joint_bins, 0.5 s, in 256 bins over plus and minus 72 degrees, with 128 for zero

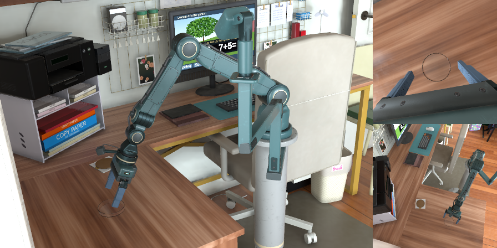R joints -35 52 98 0 4 0, 480 334 60, 36 25 -90, 57 -82 0, 110. Camera -127 1461 851, 26 -88 -41, -96 -27 -5

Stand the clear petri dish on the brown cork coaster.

129 137 123 128 125 127 236
